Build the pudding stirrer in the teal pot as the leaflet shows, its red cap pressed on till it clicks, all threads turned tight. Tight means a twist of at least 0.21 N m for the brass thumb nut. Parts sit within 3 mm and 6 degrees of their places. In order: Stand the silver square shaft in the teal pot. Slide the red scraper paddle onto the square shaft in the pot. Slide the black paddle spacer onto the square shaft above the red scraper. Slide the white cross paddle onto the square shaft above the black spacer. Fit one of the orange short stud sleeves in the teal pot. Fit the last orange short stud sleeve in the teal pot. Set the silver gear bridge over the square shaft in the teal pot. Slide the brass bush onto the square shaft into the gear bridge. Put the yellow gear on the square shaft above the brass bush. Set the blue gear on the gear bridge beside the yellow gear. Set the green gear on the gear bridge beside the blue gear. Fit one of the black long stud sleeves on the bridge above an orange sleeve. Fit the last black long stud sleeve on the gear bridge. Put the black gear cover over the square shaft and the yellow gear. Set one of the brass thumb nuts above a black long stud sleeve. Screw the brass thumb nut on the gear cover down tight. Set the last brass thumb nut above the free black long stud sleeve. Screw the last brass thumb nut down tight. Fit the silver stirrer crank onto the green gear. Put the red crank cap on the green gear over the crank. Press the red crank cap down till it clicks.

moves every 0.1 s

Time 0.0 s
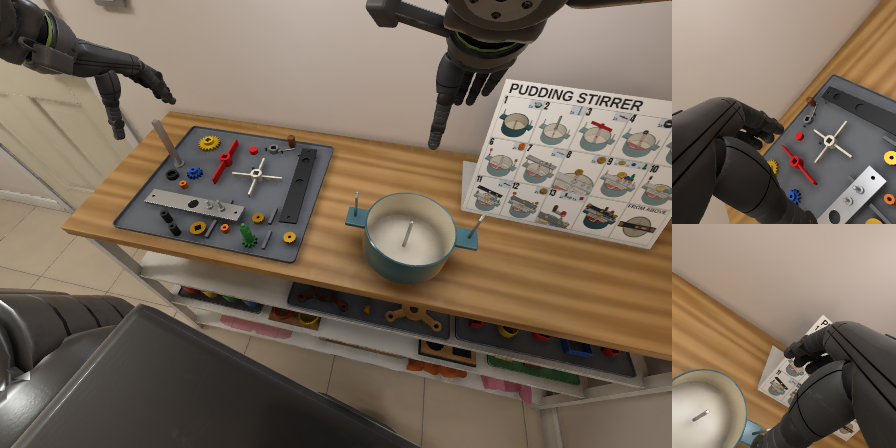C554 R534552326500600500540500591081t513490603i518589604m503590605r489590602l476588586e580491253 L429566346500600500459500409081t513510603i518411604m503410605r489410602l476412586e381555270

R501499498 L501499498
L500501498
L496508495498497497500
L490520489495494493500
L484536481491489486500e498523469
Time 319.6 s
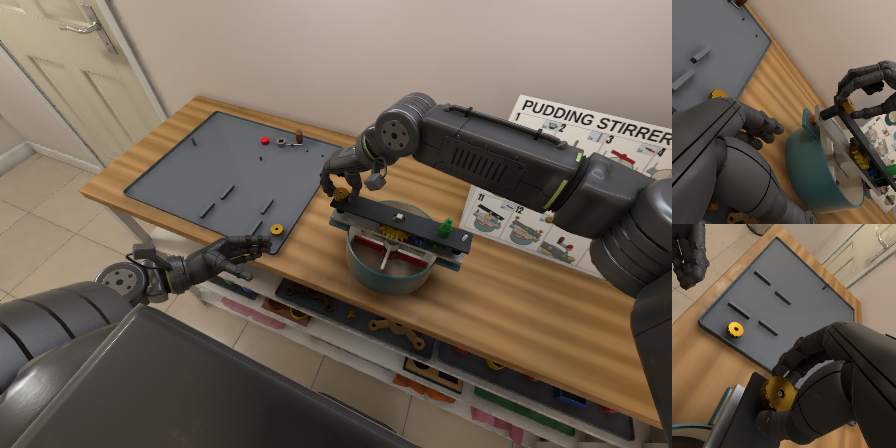C554 R504605342503600498409503541028t513521605i520561605m505562605r492534554l482533549e578558283 L467614312599503488490464407081t513510603i518411604m503410605r489410602l476412586e417606220

R499498498501451504500t500505500m500501500l500500501
R499498498501472503500t501507498i500495499m500496499e480496506
R500499499501490501500t501517494i499489498m499491497r500500498l500500498
R500499499501503500500t502527489i499485497m499486496
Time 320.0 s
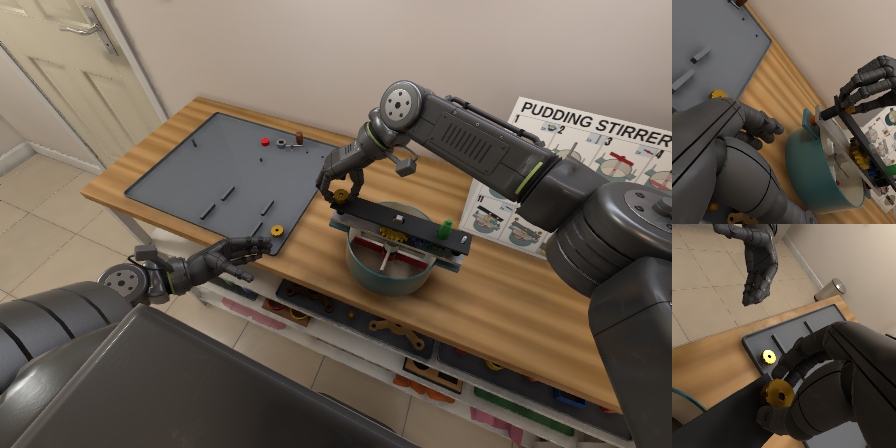C554 R504606341500600499400500498022t514524604i519557604m505559604r492534555l482533550e571560285 L467615311599503488490464407081t513510603i518411604m503410605r489410602l476412586e417607219

R499499500501526499500t502528488i499489497m500489496r500500498l501500498
R499498500500548498500i499489497m500489497r500500498l501500498
R500498500500563499500t501527488r500500498e529473493
R500499499501567501500r500500498l500500498e520476494 Le500500501
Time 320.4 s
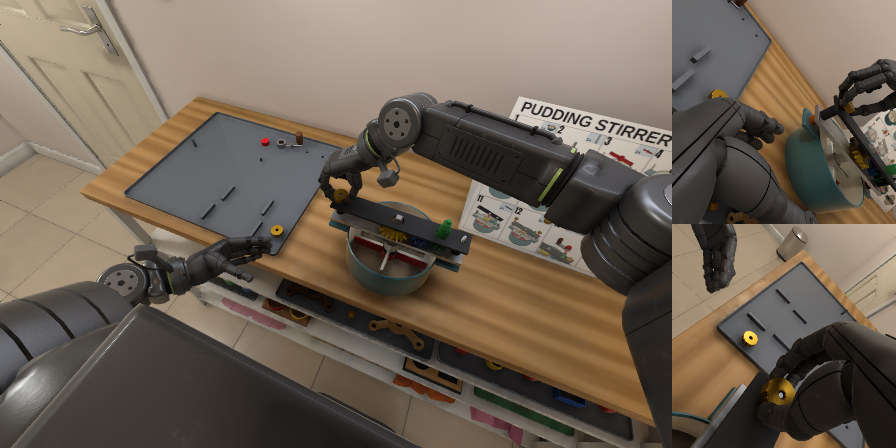C554 R504606342502600498409503541019t515526604i520556604m505558604r492534552l483533547e578555284 L467615312599503488490464407081t513510603i518411604m503410605r489410602l476412586e417607220

R500499500501568501500i498488497m499488496r500500498l500500498e508494497
R500499500501569501500e492495503
R501498501501571501500t501526489i498488496r500500498l500501498
R502498501502571500500t501522491i498490497m500490496l500500499
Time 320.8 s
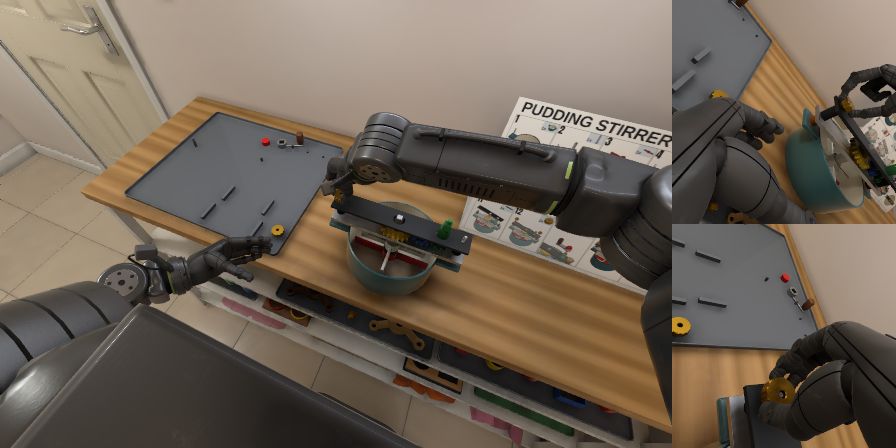C554 R504607341499600497478502598018t515526604i520556605m504557604r492534549l482533545e575552285 L467615312599503488490464407081t513510603i518411604m503410605r489410602l476412586e418607220

R502498500502553500500t500510497i499496499m500496499r500500499
R503498500501527500500t499500500i500501500m500501500r500500501l500500501
R503499499500490500500t499500500i500501500m500502500l500500501
R502499499500459500500t500500499i500502500m500503500
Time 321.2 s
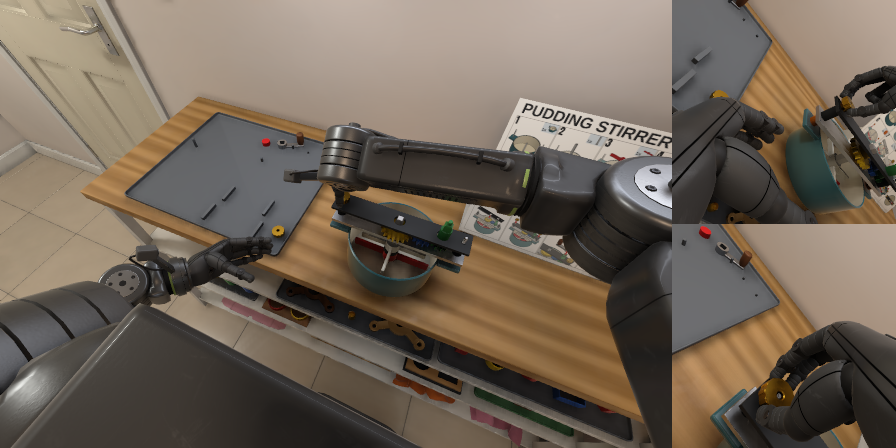C554 R505607342499600499502501600023t516522605i520557605m504559604r492534550l482533545e575553285 L467615312599503488490464407081t513510603i518411604m503410605r489410602l476412586e418607220

R502500498500439500500t499500499i500503500m500503500
R501499498500430501500t498497499i500505500m500505500
R500498499501429501500t498493500i500506500r500500503l500500501
R499497500501430502500t498499501i499502501m501500501r500500506l500500505
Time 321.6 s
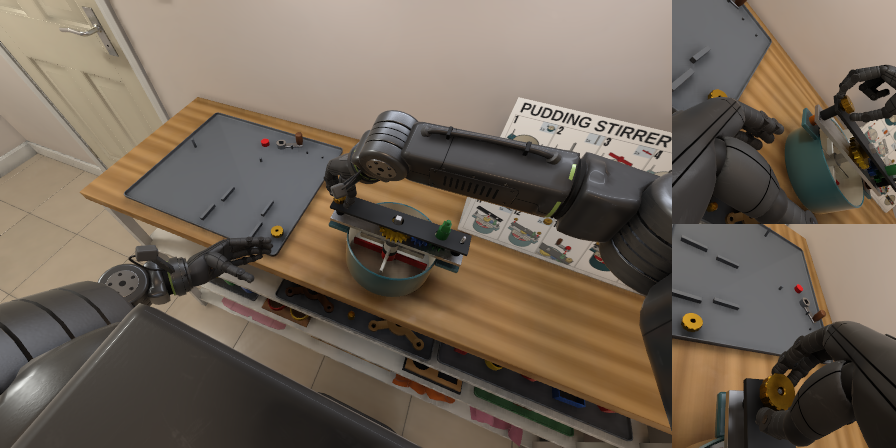C554 R504607341502600498430503572033t514518604i520563605m504564604r492534552l482533546e580556282 L467615312599503488490464407081t513510603i518411604m503410605r489410602l476412586e417607220

R499497500501430503500t498503501m501493501
R499498499501430503500i499500500m501489500e469520509
R499498498501444504500t500505500i500500499m500495500e468507510
R499498498501466503500t500505500m500501500
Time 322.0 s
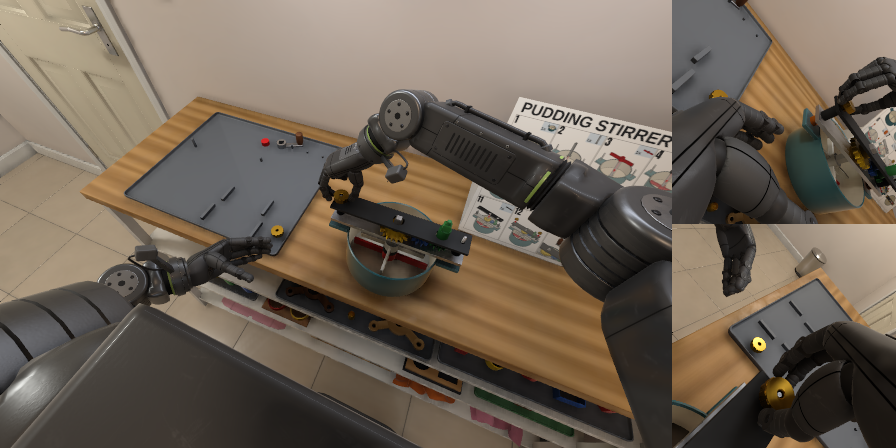C554 R504606341500600499400500505026t513521605i519563605m505557606r492534556l482533550e572560285 L467615311599503488490464407081t513510603i518411604m503410605r489410602l476412586e418607219

Rt500509497i500494499m500496498r500500499l500500499
R500498498501498500500t501520493i499489498m500490496r500500497l501500498
R500499499501518499500t502529488i499485497m499486494
R500499500500542499500m499486494r500500497l501500498e529491492
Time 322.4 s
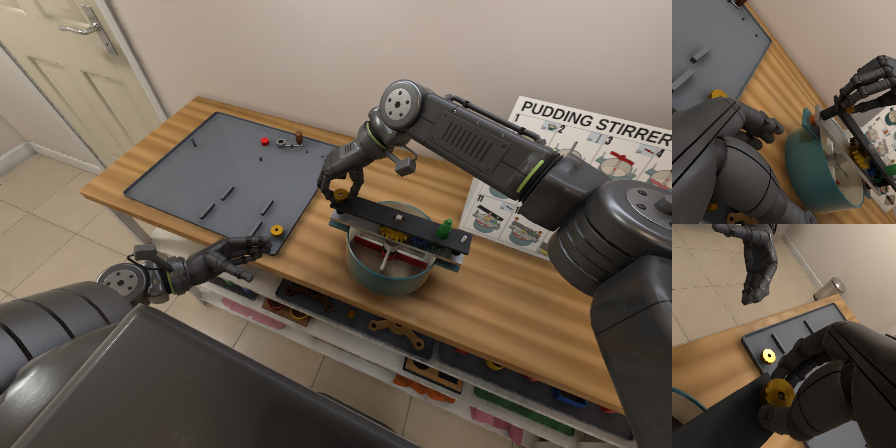C554 R504606341501600499400501509019t514524604i519555604m505556605r492534553l483533548e575558284 L467614311599503488490464407081t513510603i518411604m503410605r489410602l476412586e417607219

R500498500500560499500t502528488i499491498m499485494l500500498
R500498499501566500500r500500498l500500498e523475494
R500499499501567501500i499490497m500485494r500500498l500500498e512490496
R500499499501569501500t501526489r500500498
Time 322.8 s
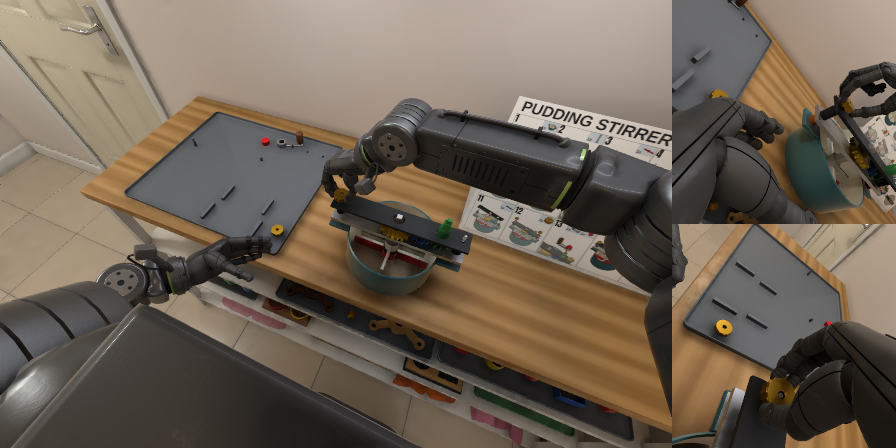C554 R504606342501600498428502569019t514525604i520556604m505557605r492534551l482533546e581553283 L467614312599503488490464407081t513510603i518411604m503410605r489410602l476412586e417607220

R501499500501571501500r500500498l500501498
R501498500501573500500e467496511
R502498500502560500500t500514496i499495499m500492498e465492511
R502498500502536500500t499500500i499500500m499500500r500500501l500499501
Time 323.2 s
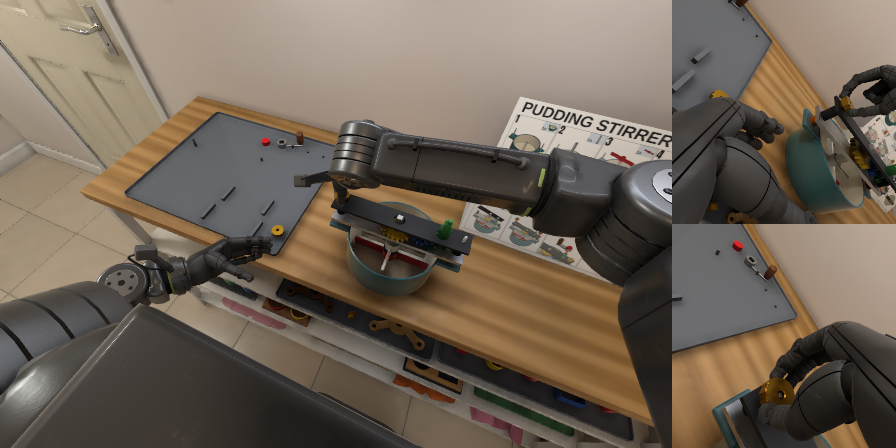C554 R504606342499600498501502600019t514525604i520556604m506557605r492534549l482534544e573553285 L467615312599503488490464407081t513510603i518411604m503410605r489410602l476412586e418607220

R502499499501501500500t500499500i500501500m500501500
R502499498500467500500i500502500m500502500e521506494
R501499498499444500500t500500499i500502500m500503500
R501499498500432501500t499499499i500503500m500503500
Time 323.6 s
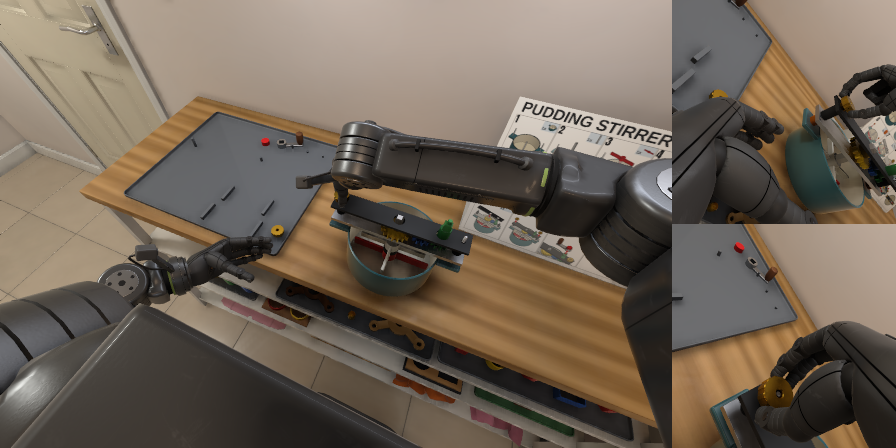C554 R504606342501600498472502596025t515522604i520559605m505560605r492534550l482533545e579553283 L467614312599503488490464407081t513510603i518411604m503410605r489410602l476412586e417607220

R500498499500429501500t499493500i500507501m500505500r500500502l500500501
R499498499501429502500t498494500i500507500m500503500r500500503l500500503
R499497500501430503500t498504500i500502500m500495500r499500505l500500504
R499498499501429503500t499505500i499500500m500491500
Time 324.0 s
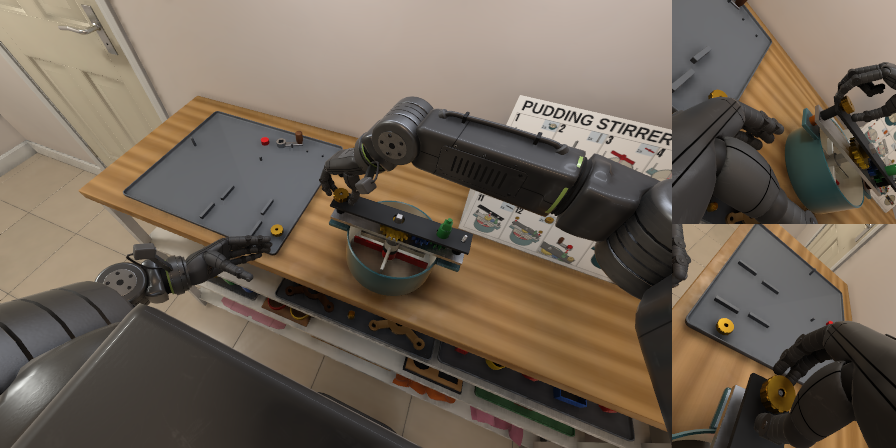C554 R504606341503600498415503552033t513518604i520565605m505561605r492533553l482533548e580557283 L467614312599503488490464407081t513510603i518411604m503410605r489410602l476412586e417607220

R499498499501439504500i500500501m500495500e466510510
R499499498501459503500t500504500m500500499
Rt500502500i500499500m500497499
R500499498501495500500t500514496i499492498m500492497r500501498l501500499
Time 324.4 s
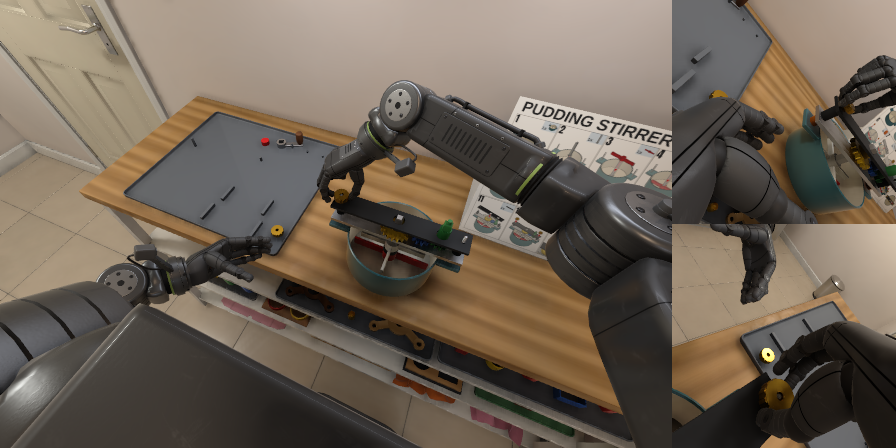C554 R504606341500600499400500499028t514521605i520565606m505557605r491533556l482533550e571560285 L467615311599503488490464407081t513510603i518411604m503410605r489410602l476412586e418607219

R500499499500511500500t501524491i499487497m499487495r500500497l501500498
R501499500500535499500t502528488i499487497m499486494
R500499499500555499500t501526489m500486494r500500498l501500498
R500498499501565500500t501526490m500484494r500500498l501500498e528474493
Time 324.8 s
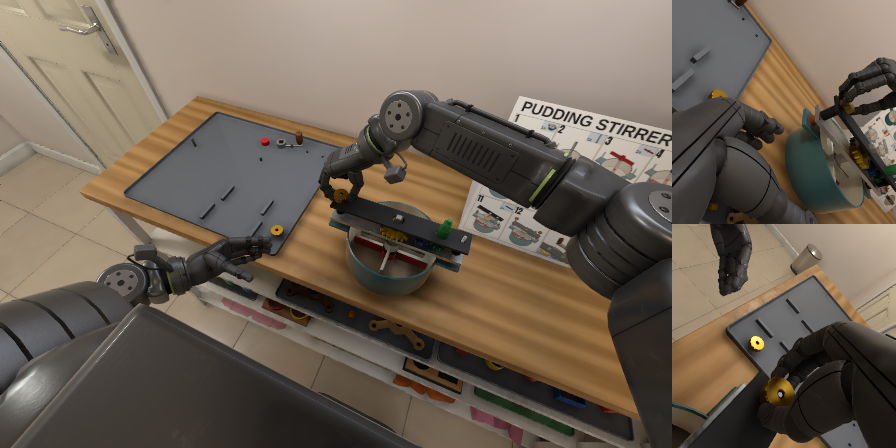C554 R504606342502600498405502530019t515525604i520556604m505556605r491534553l482533547e577558284 L467614312599503488490464407081t513510603i518411604m503410605r489410602l476412586e417607220

R500499499501567501500r500500498e515477496
R500499499501568501500i499492498r500500498l500500498
R500499499501570501500t500526489r500500498l500500498
R501499500501572501500
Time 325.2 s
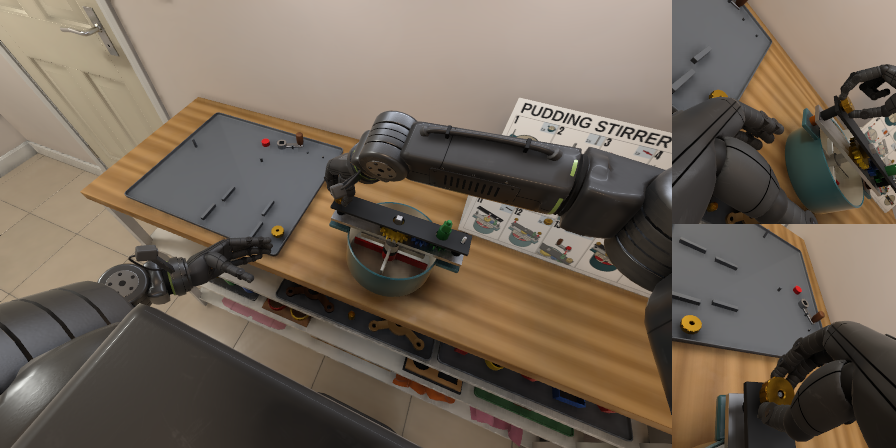C554 R504607341501600498456502590019t515525604i520556604m505557605r492533550l482533545e579552283 L467615312599503488490464407081t513510603i518411604m503410605r489410602l476412586e418607220

R501498500501566501500r500501498l500501498
R501498500501545500500
R502498499501522500500
hold
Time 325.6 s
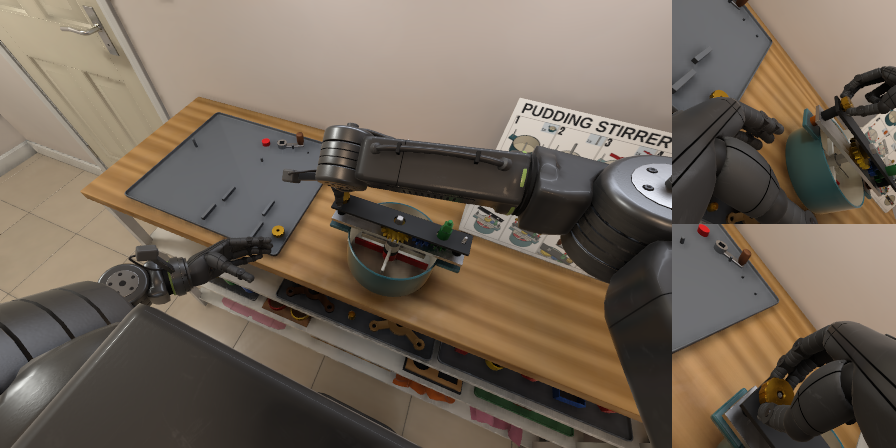C554 R504607342499600499514501599019t515525604i520556604m505556605r492534548l482534543e571553286 L467615312599503488490464407081t513510603i518411604m503410605r489410602l476412586e418607220

Ri499493498r500501499l500501500
hold
R502499500t499517494i499495499m500489496
R502499500500499500500t500504499i500499500m500497499r500499500l500499500
R503500501500491500500t500499500i500501500m500501500r500499501
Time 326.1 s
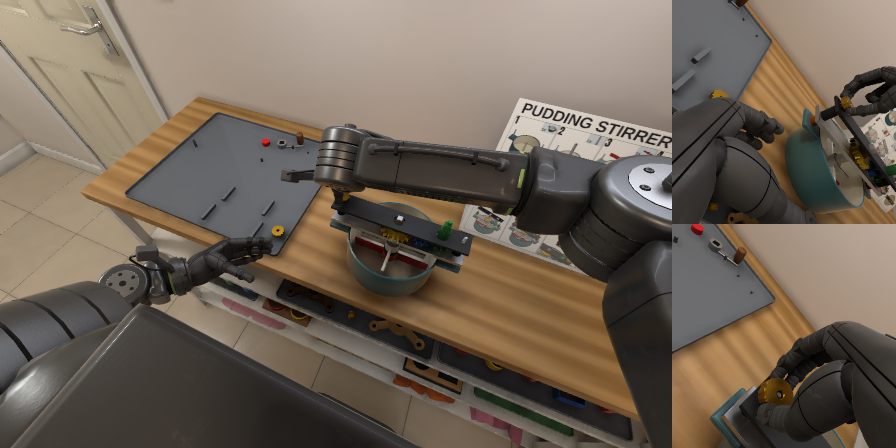C554 R504607342499600500515500599021t515523604i520556604m505556605r492535548l482535543e570553286 L467615312599503488490464407081t513510603i518411604m503410605r489410602l476412586e418607220

R502500500499470500500i500502500m500502500
R501501499499448500500t499500500i500502500m500503500
R501500499499434501500t498499499i500503500m500503500
R501499499500429502500t498494500i500506501m500505500r500500501l501500501
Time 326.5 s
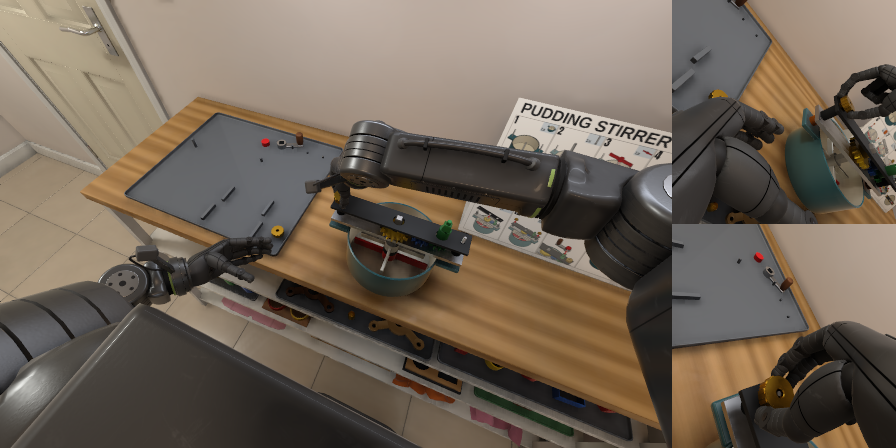C554 R504607342501600497468503595026t515521604i520559604m505559605r492534548l482534543e578554284 L467615312599503488490464407081t513510603i518411604m503410605r489410602l476412586e418607220

R500497499501429502500t498494500i500507501r500500503l500500501
R499497500502430503500t498503500i500499501m500496500r500500507l501499507
R499498500501430503500i500490500m500495500
R499498499501434503500t499505500i500488500m500495500e467516509
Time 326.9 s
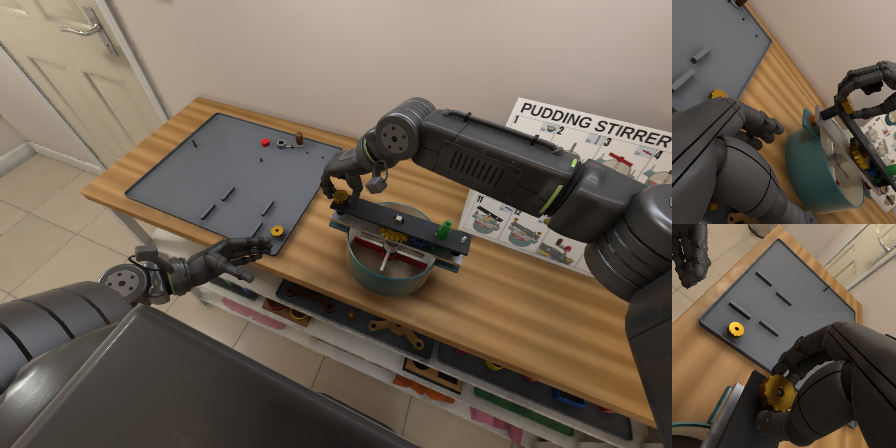C554 R504607342502600498405503530024t513521604i520558606m505558606r492534555l482533550e575561284 L467615312599503488490464407081t513510603i518411604m503410605r489410602l476412586e418607220

R499498498500453503500t500504500i500497500m500500499l500500501
R500498498501475502500t499500500i499499499m500499499e482497506
Rt501512497i499494498m500494498r500500499l500500499
R501499499501505500500t502522492i499488496m500489496r500500497l500500498
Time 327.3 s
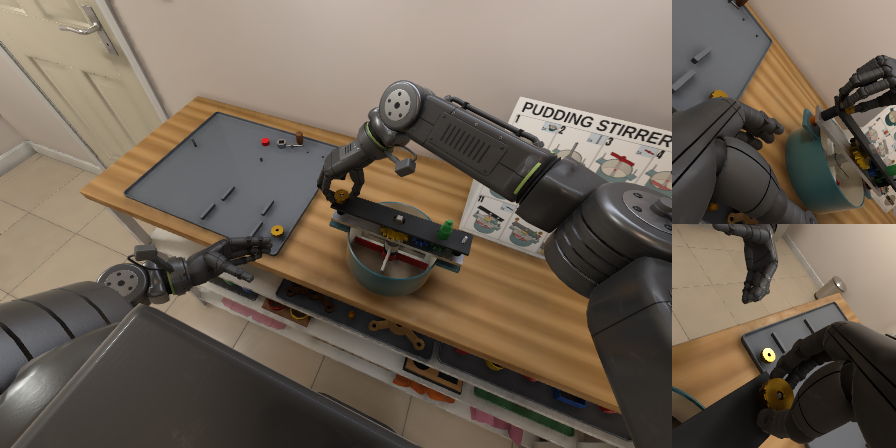C554 R504607342500600499400500499022t513522604i520556605m505557605r492534555l482533550e571560285 L467615311599503488490464407081t513510603i518411604m503410605r489410602l476412586e418607219

R501499499500528500500t502520493i499490497m500490497
R501499499500550499500i498490498r500500498l501500498
R501498499500563500500t502519494i498490497r500500498l501501498
R501499498500566501500t503523492i498487496m499489496r500500498e518479495
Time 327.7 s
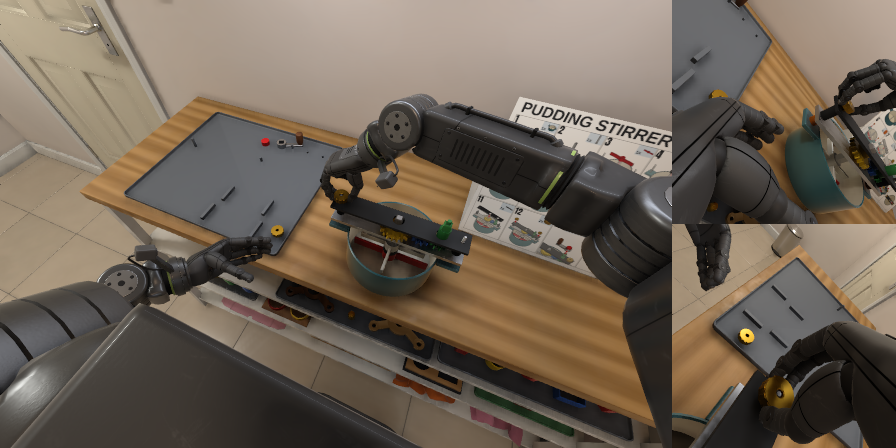C554 R504607342502600498410502544020t513524604i520556605m506556605r492534552l483533547e579555283 L467615312599503488490464407081t513510603i518411604m503410605r489410602l476412586e418607220

R500499498501567501500t503525490i498485495m499487495r500500498l500500498e506495498
R500499499501570501500t503526489m499486494r500500498l500500498e490498504
R501499500501572500500t504526489i497485495r500500498
R501498500502570500500r500500498l500500498
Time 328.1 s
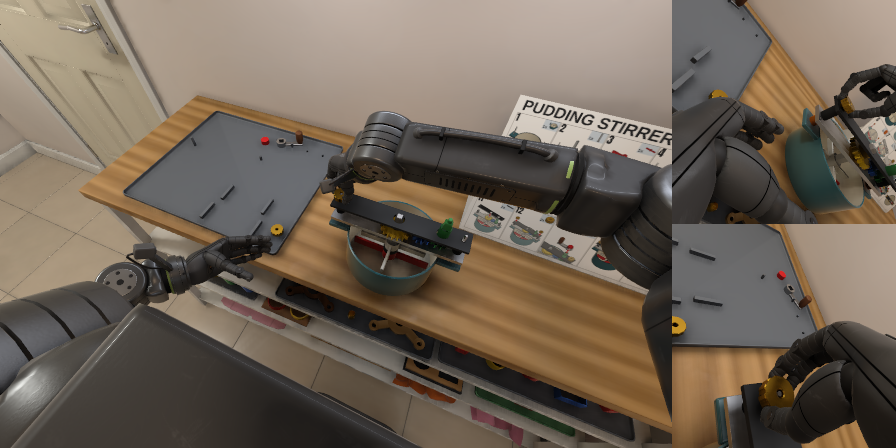C554 R504606342499600497481502598019t513524604i520556605m505555604r492534550l482533545e574552285 L467614312599503488490464407081t513510603i518411604m503410605r489410602l476412586e417606220

R501498500502551499500
R501498500502528499500
Rm500488495r499501499l500501499
hold
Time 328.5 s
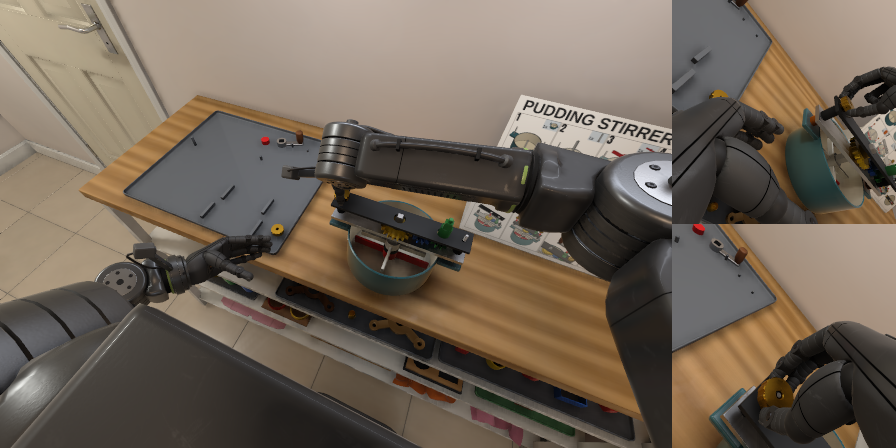C554 R504606342499600500515501599019t513523604i520555605m505554604r492534548l482534543e570552286 L467614312599503488490464407081t513510603i518411604m503410605r489410602l476412586e417606220

hold
R501499499500499500500t503523491i498489496m500491496
R501499500500495500500t501509498i499496499m500497499
R501499499499475500500t500499500i500501500m500501500
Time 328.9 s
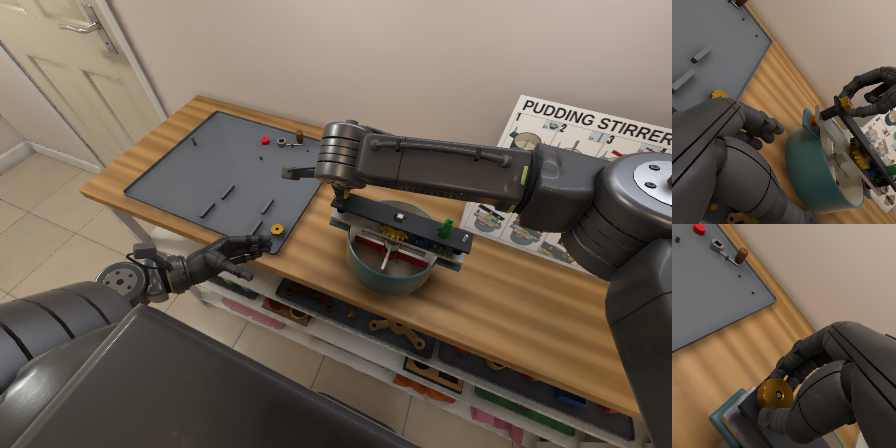C554 R504606342499600500512501599021t513522604i520555605m505554605r491535548l482534543e570552286 L467614312599503488490464407081t513510603i518411604m503410605r489410602l476412586e417606220

R501499499499452500500t500499500i500501500m500501500e529507491
R501499499500436500500t499499500i500502500m500502500
R500499498501430501500t499498500i500502500m500502500
R500499498501429502500t499495500i500504500m500505500r500500501l500499501
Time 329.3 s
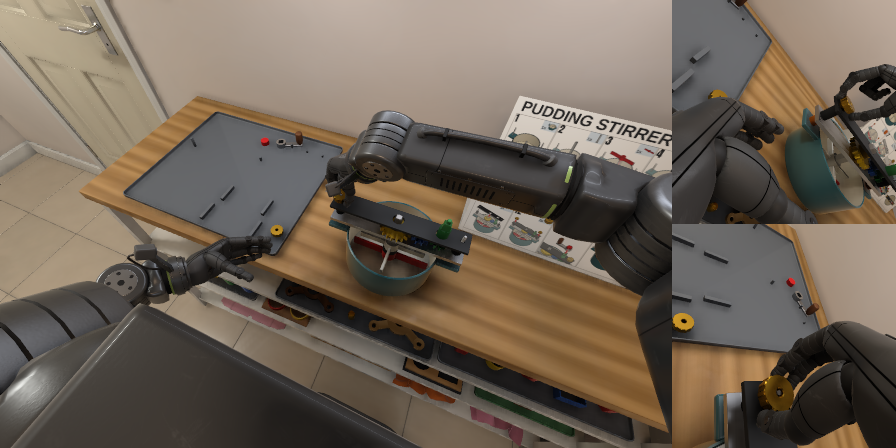C554 R504607342501600498443503582026t513520604i520559605m505558605r491535548l482534543e579555283 L467614312599503488490464407081t513510603i518411604m503410605r489410602l476412586e417607220

R500498499501430502500t500503500i500501500m501499500r500499508l500499507
R500498501501430502500t500506500m501501500
R499499500501431503500t500506500e466514509
R499498498500448503500t500505500
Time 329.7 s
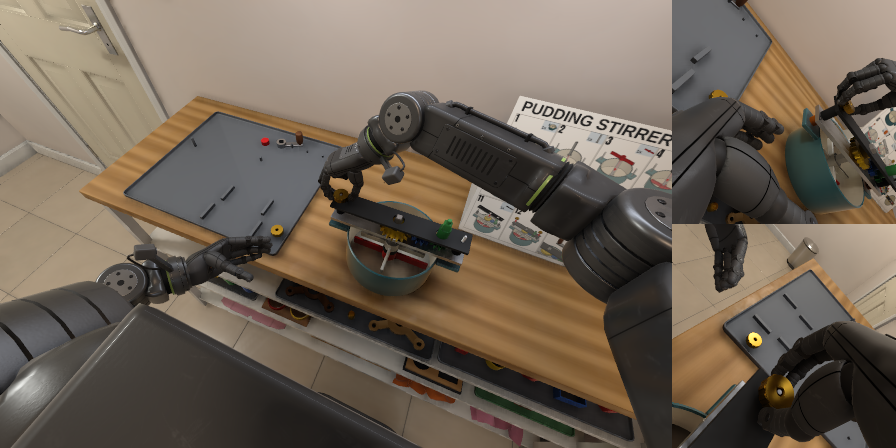C554 R504607342501600499401502515025t513523605i520560605m506559605r491534556l482533550e575561284 L467614312599503488490464407081t513510603i518411604m503410605r489410602l476412586e417607219

R499498498501470502500t501509498i500495499m500495499r500500499l501500500
R500498498501490501500t502520493i499490498m499490497r500500497l501500498
R500499498501502500500t503529487i498486496m499486495
R500499499500523499500m499488495r500500497l500500498
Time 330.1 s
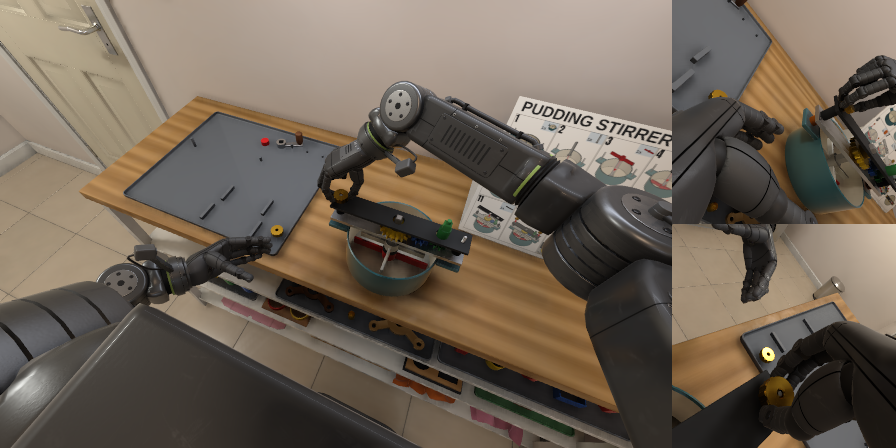C554 R504607342500600499400500502020t513525604i519557605m505556604r491534553l482533548e571561285 L467615311599503488490464407081t513510603i518411604m503410605r489410602l476412586e417607219

R500499499500546499500t503529487i498486495m500487495l500500498
R500498499500561499500t503528488i499486496r500500498
R500498498501566500500r500500498l501501498e523475494
R500499499500567501500r500500498
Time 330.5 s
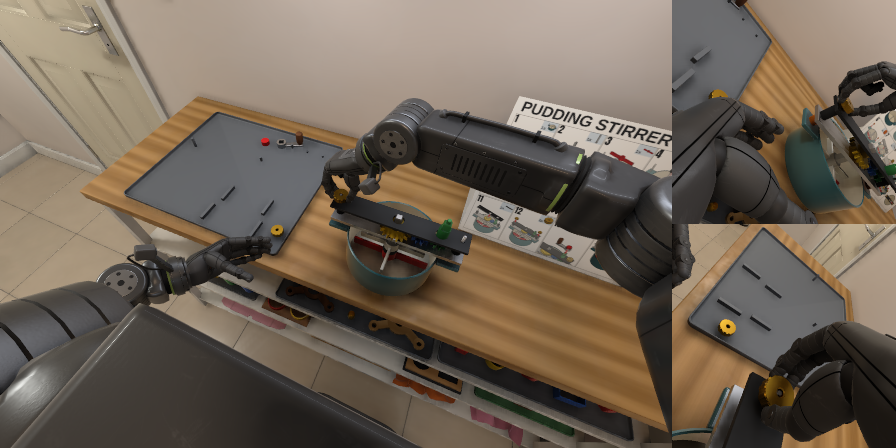C554 R504607342502600499424502565019t511525604i521556605m506556604r492534551l482534546e580555283 L467615312599503488490464407081t513510603i518411604m503410605r489410602l476412586e417607220

R500499499501570501500
R500499500501572501500t506528488r500501498l500500498
R501498500501572500500
R501498500502556500500
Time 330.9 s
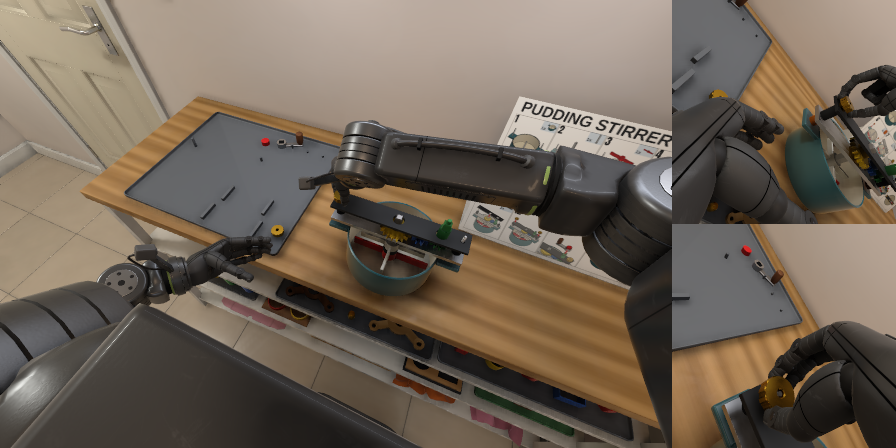C554 R504607342499600498497502600018t509525604i521555605m506556604r492534549l482534544e575552285 L467615312599503488490464407081t513510603i518411604m503410605r489410602l476412586e418607220

R501498500501533500500t509529487i497488496r500501499l500501499
hold
Rt512528488r500501499
hold
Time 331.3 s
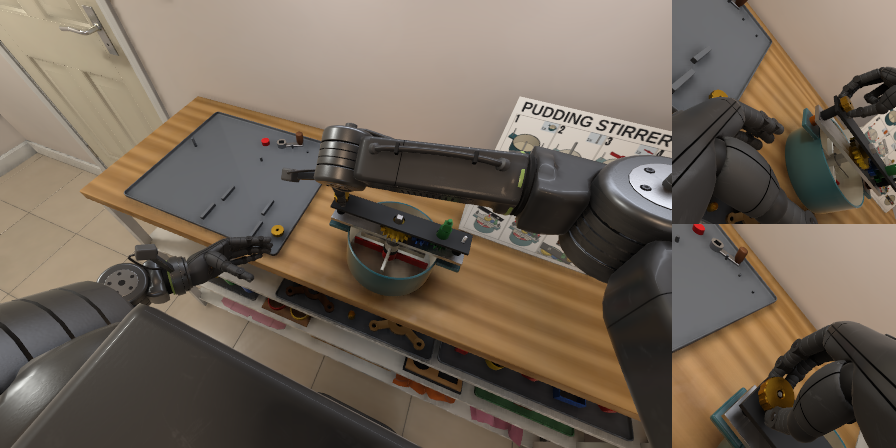C554 R504607342499600499515501599018t509525604i521555605m506556605r492535548l482535543e570553286 L467615312599503488490464407081t513510603i518411604m503410605r489410602l476412586e418607220

Rt511525490i497490497m499489496
Rt504512497i499495499m499495499
R502498500500499500500t499500500i501500500m500501500
R502499500500497500500t499500500i500501500
R501499500500495500500t500500499i500502500m501502500
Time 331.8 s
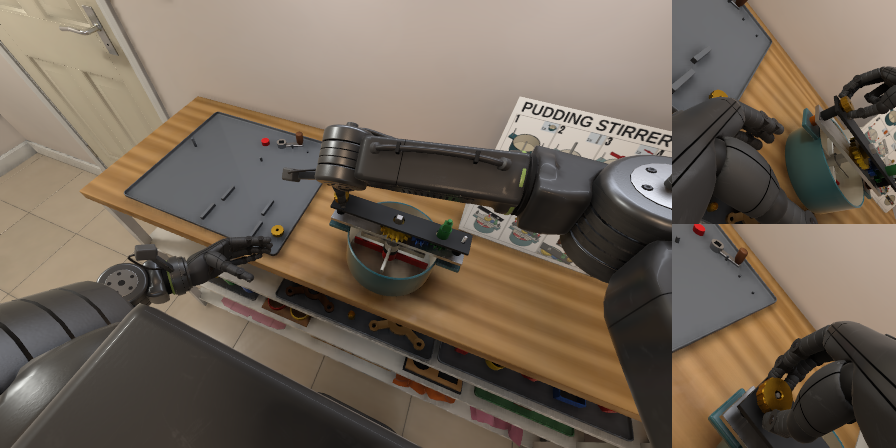C554 R504606342499600500514501599022t508522605i521556605m506556605r492535547l482535543e570553286 L467615312599503488490464407081t513510603i518411604m503410605r489410602l476412586e418607220

R501499499499484500500t500500499i500503500m500503500
R500499499499469500500t500498499i500504500m500505500
R501500499500456500500t502493500i500506500m500507500r500499504l500498502
R501500498501449501500t505499500i499500500m499500500r500498507l501498506
